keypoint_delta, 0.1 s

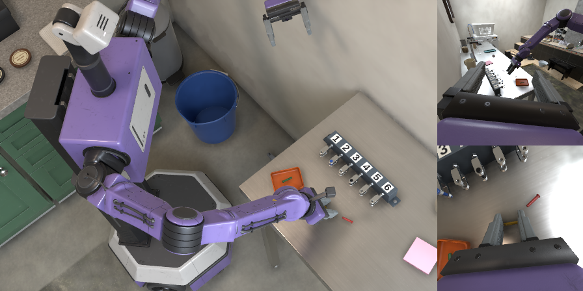R 77 1687 662, 52 82 23, 40 0 -92, 31. L 1 1410 1079, 16 7 -99, -97 18 -14, 94. Camera 2558, -13 88 46, 99 14 0

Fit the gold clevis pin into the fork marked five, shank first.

R497490506511499485499499490 L500500500
